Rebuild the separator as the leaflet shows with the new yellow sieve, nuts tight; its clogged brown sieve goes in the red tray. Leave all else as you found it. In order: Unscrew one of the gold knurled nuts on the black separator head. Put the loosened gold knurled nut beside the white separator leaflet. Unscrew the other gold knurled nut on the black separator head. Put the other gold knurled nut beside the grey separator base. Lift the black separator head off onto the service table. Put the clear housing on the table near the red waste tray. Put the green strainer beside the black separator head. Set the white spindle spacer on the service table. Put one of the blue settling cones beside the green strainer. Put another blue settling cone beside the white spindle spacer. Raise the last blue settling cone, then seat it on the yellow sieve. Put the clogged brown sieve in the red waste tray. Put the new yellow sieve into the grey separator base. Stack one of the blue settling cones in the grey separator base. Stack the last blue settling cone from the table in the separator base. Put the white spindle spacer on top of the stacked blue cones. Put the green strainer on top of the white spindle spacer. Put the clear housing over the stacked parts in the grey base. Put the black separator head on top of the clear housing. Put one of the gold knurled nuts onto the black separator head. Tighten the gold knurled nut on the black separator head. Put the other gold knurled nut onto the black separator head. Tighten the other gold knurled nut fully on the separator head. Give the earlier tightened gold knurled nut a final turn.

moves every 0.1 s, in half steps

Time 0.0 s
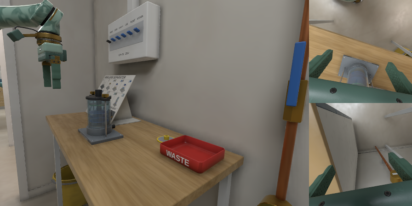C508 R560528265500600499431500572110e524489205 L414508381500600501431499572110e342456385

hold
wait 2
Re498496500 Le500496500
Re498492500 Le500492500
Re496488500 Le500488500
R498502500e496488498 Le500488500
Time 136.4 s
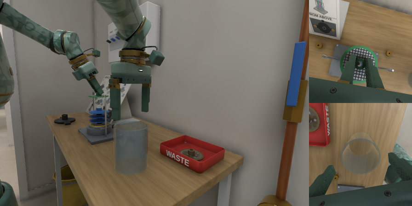C508 R483525353500600500448500414109e471461282 L442516416542585533563500422021e378460457

R498518500 L498510500
hold
R498500502
hold
hold
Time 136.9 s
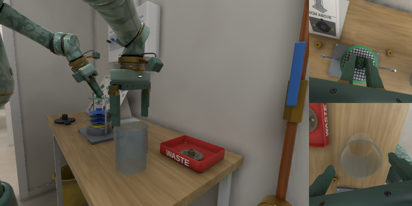C508 R483528353500600500448500415109e471462283 L442518416542585533562500422021e378460457

hold
R498512500 L500506500
R496526502 L498514502
R496540502 L498520500
R498546500 L500520500
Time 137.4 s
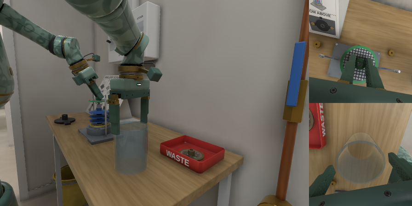C508 R483533353500600500448500415109e470465284 L442520417542585533563500422021e377462456

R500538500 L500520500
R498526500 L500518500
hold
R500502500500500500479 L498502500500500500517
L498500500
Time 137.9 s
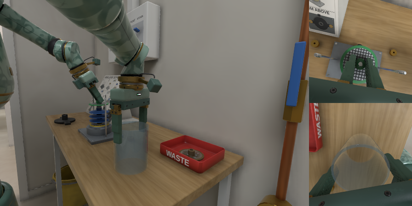C508 R483540353500600500448500414095e468468285 L442524417542585533563500422021e377464456

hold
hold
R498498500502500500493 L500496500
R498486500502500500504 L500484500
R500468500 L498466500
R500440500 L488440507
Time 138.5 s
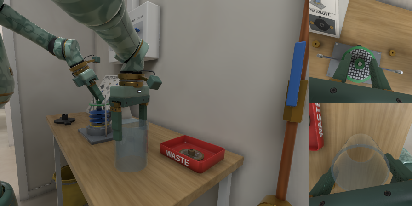C508 R483538353500600501448501414094e469466284 L442522417542585533563500422038e377462456

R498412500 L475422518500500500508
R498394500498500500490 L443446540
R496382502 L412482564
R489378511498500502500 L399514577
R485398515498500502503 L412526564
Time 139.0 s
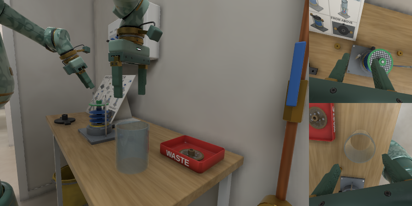C508 R483512354501600501448501415086e474454282 L428510427542585533562499422046e361455470

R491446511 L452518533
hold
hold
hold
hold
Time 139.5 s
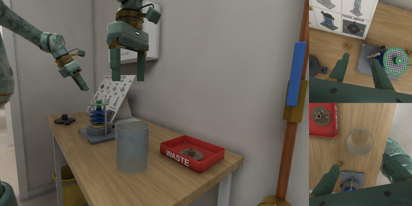C508 R481502356500600500448500415089e476451284 L420513433542585533562500422046e354456473

R498498500500500500521
hold
hold
hold
R498502500 L496500502
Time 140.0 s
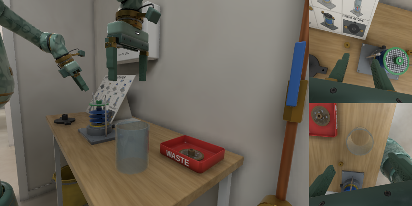C508 R481502356500600500448500415110e476451284 L420513433541585533563500422046e354456473

R500514500 L487508509
R502530498 L473518518
R506556496 L450534533
R508578495 L431548549
R506588496 L416558560
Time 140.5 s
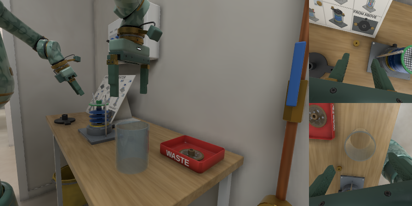C508 R482511355499600500448500415110e474456283 L412519439541585533563500422046e341457476

R506584496 L408562566
R504562496 L406564566
R504538496 L408564566
R502516498 L416560562
L427554551
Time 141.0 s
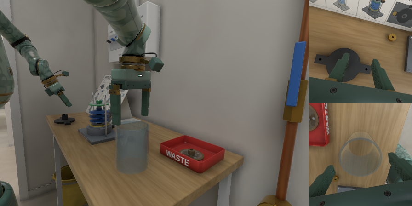C508 R483528354499600500448500415110e471462284 L388536457541585533562500422046e313453476

L456546531
L481536513
L496518502
hold
hold
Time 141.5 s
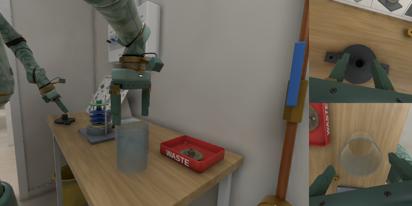C508 R483528354500600500448500415110e471462284 L380546463541585533562500422046e309453475

R498512500 L500508500e508500503
R500528500 L500520500500502500500
R500542500 L500532500
R500548500500500498500 L500536498
R498540498 L500530498
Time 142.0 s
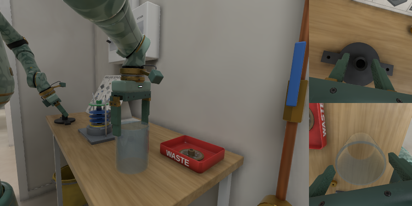C508 R483535354500600500448500415110e469466285 L380551463542585533562500421046e312456475

R500526500 L500520500
R500512500 L500510500
R500502500500500500476 L500502500500500498460
L500498500500500498460
L498498500500500500460
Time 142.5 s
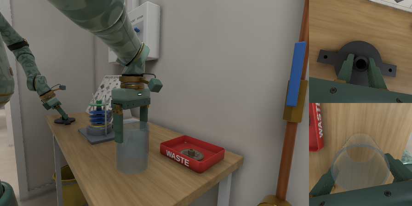C508 R483539354500600500448500414094e469468286 L380555463542585533561500421027e313458474

R498500500
R498496500
R500486498 L500488498
R500468500 L502472498
R500440500 L508446499
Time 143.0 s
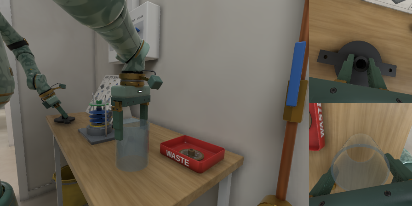C508 R483538354500600500448500415094e469466285 L380553462542585533562500421027e312456474

R498414498 L518424501
R498392500 L540410497
R498380502 L562406496
R493378511 L572406495e541474515
R484380523 L574406495e549470517
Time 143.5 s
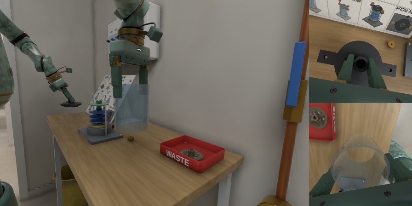C508 R482509355501600500448500415094e475454283 L392529462542585533562500421027e314448478

R469390542 L574406497500498500500
R456404559 L572408497
R443428578 L566416498
R434448591 L556428496
R428470597 L538450497
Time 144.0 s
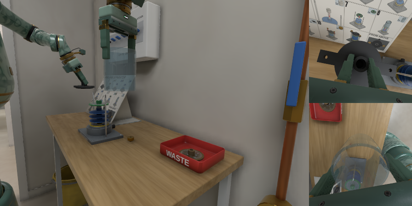C508 R470486372501600499448500415094e482443302 L410506461541585533562500422027e328440481

R427484599e500496616 L524468498
R427494599 L510484499
R427496601
R427498601
R427502599e459504609
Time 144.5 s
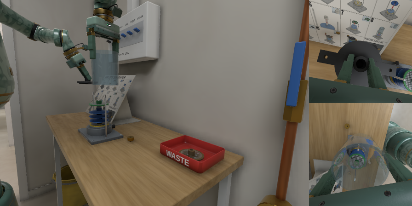C508 R453485397501600499448500415092e478441334 L413502461541585533562500422027e331438481

R436524587
R449548570
R469560540
R489558515502500502490
R498544502
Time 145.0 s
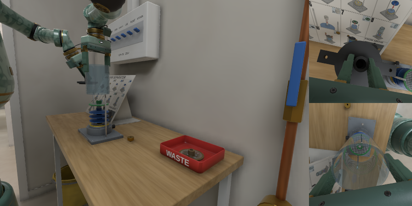C508 R440495415501600499448500415093e469450349 L413502461541585533562500422027e331438481

R500526498
R500510500
hold
hold
hold
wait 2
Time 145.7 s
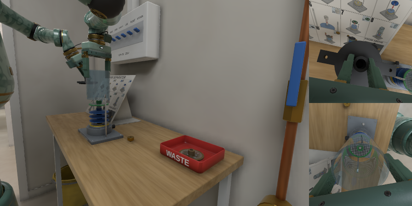C508 R440500415500600500448500415093e468453349 L413502461541585533562500422027e331438481

R498510498
R498524498
R500542498e488538495
R500558498
R500572500
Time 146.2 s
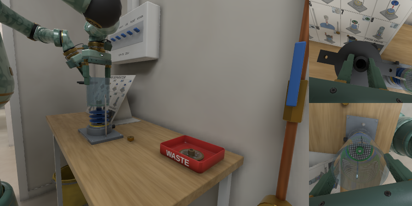C508 R440509415500600500448499415093e466460348 L413502461541585533562500422027e331439481

R500578500
R500572498
R500560498502500498500
R500542500
R500526498
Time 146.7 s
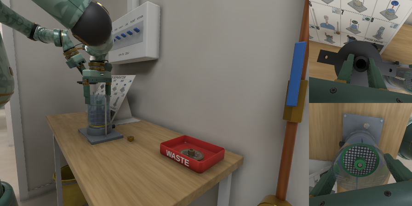C508 R440526415500600500448500414093e460470346 L413502461541585533562500422027e331439481

R498516498
R500512500
hold
hold
hold
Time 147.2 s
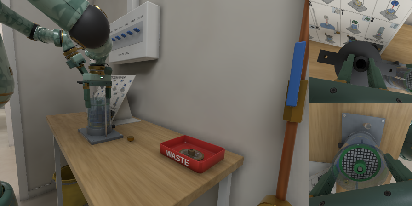C508 R440529415501600500448500415093e459471346 L413502461542585533562500422027e331439481

R500502498502500500517
hold
hold
R498498500500500500500
R498490500 L504498494
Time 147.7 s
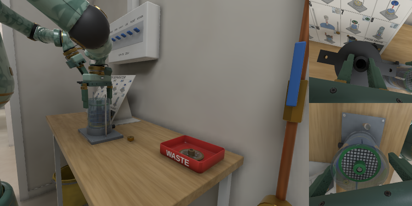C508 R440529415501600500448500415110e459471345 L413502461541585533562500422027e331439481

R500476500 L507498487
R502450498 L516498475
R504420498 L527498456
R527434486500500500460 L538498439
R568488469500500500460 L547498427
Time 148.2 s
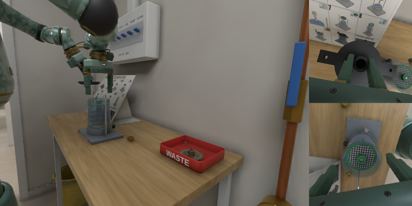C508 R444516413501600501448501414086e465464345 L420502450542585533562500422027e342440480

R595536455500500502460e520522439 L554498416e606504473
R603560451498500502471e510534437 L558498412
R599572453500500500500e504532444 L556498412
R498500502500500504503 L495500512
hold
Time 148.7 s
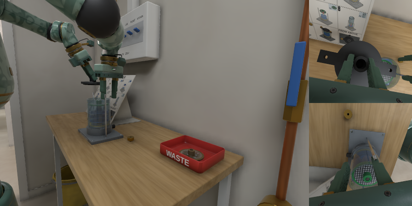C508 R453521409496600501447498415045e467467337 L428502440541585533563500422027e362441474

R496500500500498500500
hold
hold
R500484498500498498497 L504500494
R500468498 L507500489
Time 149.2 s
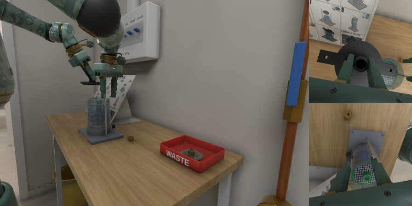C508 R453519409497600501448499414042e467467337 L428502439542585533562500422027e359441475

R507442491500500496500 L514498475
R525434484500500494500 L522498462
R562466470 L531498452
R594516462 L538500441
R597556459 L544500435
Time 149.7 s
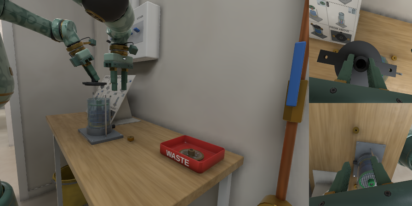C508 R468513402500600501448500414042e473461331 L435502427542585533563500422027e371442469

R582578466 L542500435
R549602481 L532506446500500500500
R518618495 L523516460
R500616500 L513520479
R498602502 L503520492
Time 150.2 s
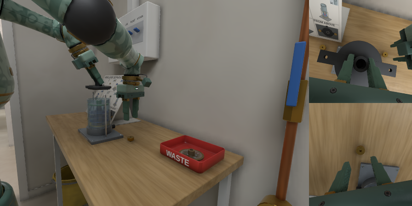C508 R476538398499600500448499414042e467473327 L442505417541585533563500422027e383444459

R498574502 L500516498
R498546500 L498512500
R498522500 L498506500
hold
hold
hold
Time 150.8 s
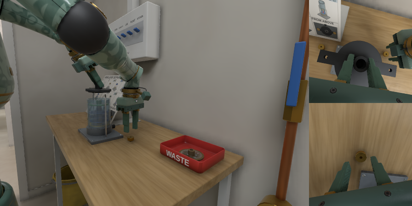C508 R476550398500600500448500414042e463477329 L442508416541585533562500422027e383446459

L500504500
L500510500
L498514500
L498512500
L498508500
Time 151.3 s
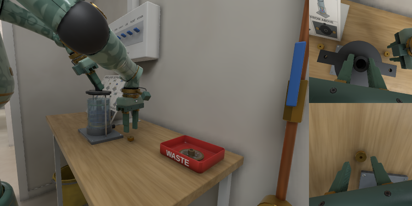C508 R476550398500600501448500414042e463477329 L443511417541585533563500422027e382448458

hold
hold
hold
R498510500 L500502498
R498522500 L500508498
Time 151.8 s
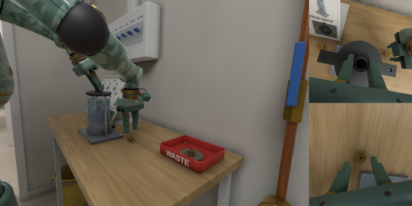C508 R476551398500600500448500414042e463477330 L443512417542585533563500422027e382449458

R498534500 L498514500
R500538498 L498518500
R500530498 L500516500
R500520500 L500510498
R500510500
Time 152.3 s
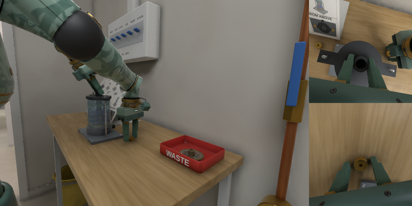C508 R476559398500600500448500414042e460480332 L442516416541585533563500422027e382451458

R498502500500500500460 L498502500500500500519
R498500500500500500460
R498500498500500498470
hold
R500496500 L500496500
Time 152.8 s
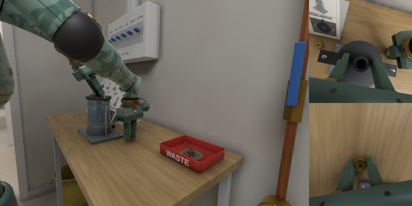C508 R476559398501600500448501414025e459480332 L442516417541585533563500422046e382451458

R500486500 L500486500
R500470500 L500472500500498500500
R500442500500498502500 L494452506500494502500
R496416498500488502500 L487440521496486506496
R490400501500458500500 L472466556489464513500
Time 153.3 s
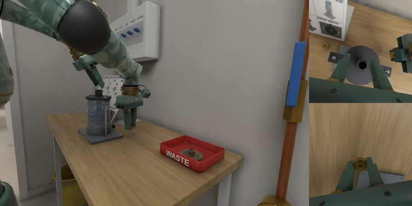C508 R475545398500600501455501411025e464477328 L441506420536587534569500427042e382445460

R480400501498428500500 L456504587479442517500
R474416504498406500500 L452542593473430518500
R472434504498396500500 L457568581471428516500
R474444502498392500500 L464588565471432512500
R474446500498390500500 L470596556472434508500
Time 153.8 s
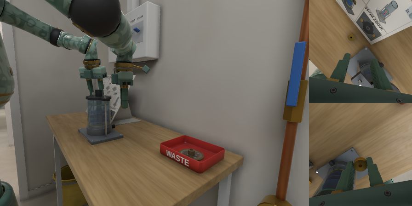C508 R469526399500600500542500409025e470469327 L430522442504597523598500482042e370448468

R472446502500390500500 L473600552472436502500
R470448504500390500500 L475598548472438498500
R470448504500392500500 L479588542476448496500
R470450502498392500500e503490512 L484576533482460495500
R468454502498392500500 L491554519490476497500
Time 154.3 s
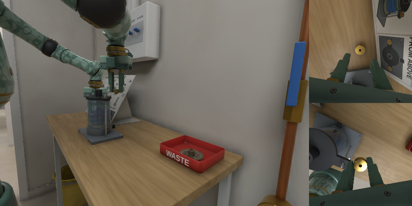C508 R462513400500600500598500478025e472465328 L424544452499600502596501528042e360462468

R464460502500392500500 L496534506496490496500
R462468503500394500500 L500516500
R460476503500400500500
R466486504500424500500
R476494502500450500500
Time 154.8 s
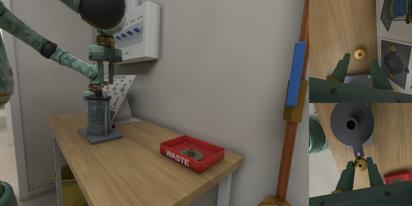C508 R452506401500600500574500567025e471464332 L424549453500600500595500532042e359464467

R488498501500476500500
hold
hold
R500512498500500500500
R500526498e486526495
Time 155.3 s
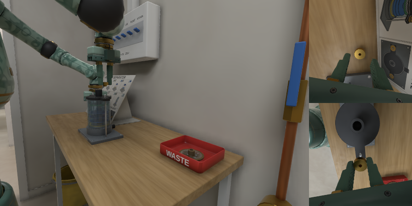C508 R451507401500600500569500572025e470465332 L424549453500600500595500532042e359464467

R500536498
R502538498
R502530498
R500520500
R498510500
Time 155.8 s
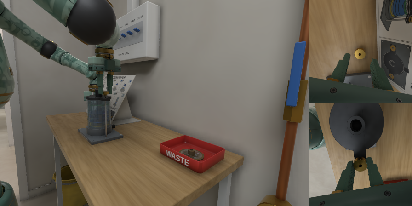C508 R452515401500600500569500572025e466472331 L424549453500600500595500532042e359464467

hold
hold
hold
R500506500
R500512500500504500500
R500508498500524500500
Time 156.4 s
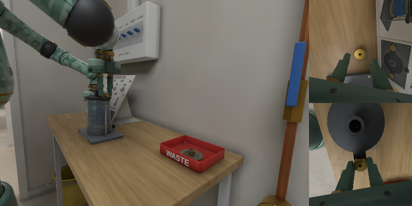C508 R452517401500600500570500571025e466473331 L424549453500600500595500532042e359464467

R500502498500550500500
R500502498500582500500
R500502498500606500500e506492500
R500504498500616500500
R500504500500618500500
